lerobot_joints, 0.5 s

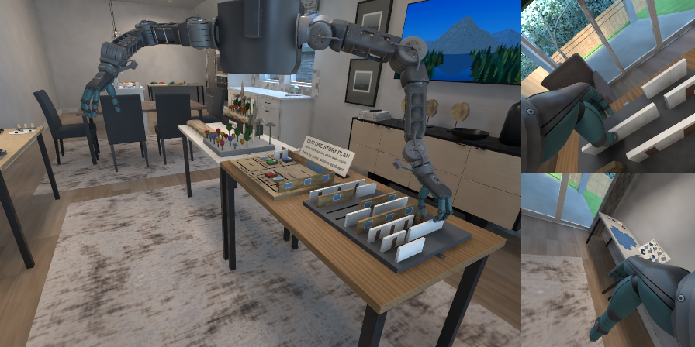R joints 78 110 -97 128 -116 39 -151, 391 -471 1207, 0 0 -100, 100 -1 0, 96, tips 15 -12 123, 21 106 124, 4 106 125, -13 107 122. L joints -20 81 -41 80 -16 -23 135, 293 681 916, 4 4 -100, -74 -67 -5, 34, tips 15 -23 124, 24 -71 126, 6 -71 125, -10 -40 66. Torso joints 618. Base. Camera 1198 328 1366, -90 -24 -37, -26 97 2
{"right_j1.pos": 78.2, "right_j2.pos": 110.2, "right_j3.pos": -96.6, "right_j4.pos": 127.8, "right_j5.pos": -115.6, "right_j6.pos": 39.4, "right_j7.pos": -150.8, "right_grip.pos": 100, "right_thumb_x.pos": 15.0, "right_thumb_y.pos": -12.0, "right_thumb_z.pos": 123.1, "right_index_x.pos": 21.1, "right_index_y.pos": 105.7, "right_index_z.pos": 124.2, "right_middle_x.pos": 4.0, "right_middle_y.pos": 106.3, "right_middle_z.pos": 125.3, "right_ring_x.pos": -12.5, "right_ring_y.pos": 106.7, "right_ring_z.pos": 121.6, "left_j1.pos": -19.8, "left_j2.pos": 80.6, "left_j3.pos": -41.3, "left_j4.pos": 80.5, "left_j5.pos": -16.5, "left_j6.pos": -22.6, "left_j7.pos": 134.7, "left_grip.pos": 35, "left_thumb_x.pos": 14.5, "left_thumb_y.pos": -22.6, "left_thumb_z.pos": 124.3, "left_index_x.pos": 23.7, "left_index_y.pos": -71.0, "left_index_z.pos": 125.6, "left_middle_x.pos": 6.0, "left_middle_y.pos": -71.2, "left_middle_z.pos": 125.1, "left_ring_x.pos": -9.7, "left_ring_y.pos": -39.8, "left_ring_z.pos": 66.2, "t1.pos": 618.0, "forward.pos": 0.0, "left.pos": 0.0, "turn_left.pos": 0.0}

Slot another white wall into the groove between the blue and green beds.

{"right_j1.pos": 78.2, "right_j2.pos": 110.1, "right_j3.pos": -96.6, "right_j4.pos": 127.8, "right_j5.pos": -115.6, "right_j6.pos": 39.4, "right_j7.pos": -150.7, "right_grip.pos": 100, "right_thumb_x.pos": 14.9, "right_thumb_y.pos": -12.0, "right_thumb_z.pos": 123.1, "right_index_x.pos": 21.1, "right_index_y.pos": 105.6, "right_index_z.pos": 124.3, "right_middle_x.pos": 3.9, "right_middle_y.pos": 106.3, "right_middle_z.pos": 125.3, "right_ring_x.pos": -12.6, "right_ring_y.pos": 106.7, "right_ring_z.pos": 121.6, "left_j1.pos": -17.3, "left_j2.pos": 74.4, "left_j3.pos": -40.9, "left_j4.pos": 74.5, "left_j5.pos": -18.7, "left_j6.pos": -21.1, "left_j7.pos": 132.4, "left_grip.pos": 24, "left_thumb_x.pos": 14.5, "left_thumb_y.pos": -27.6, "left_thumb_z.pos": 124.3, "left_index_x.pos": 23.7, "left_index_y.pos": -64.1, "left_index_z.pos": 125.7, "left_middle_x.pos": 6.0, "left_middle_y.pos": -66.2, "left_middle_z.pos": 125.1, "left_ring_x.pos": -9.7, "left_ring_y.pos": -39.8, "left_ring_z.pos": 65.4, "t1.pos": 618.0, "forward.pos": 0.2, "left.pos": -0.2, "turn_left.pos": 0.0}
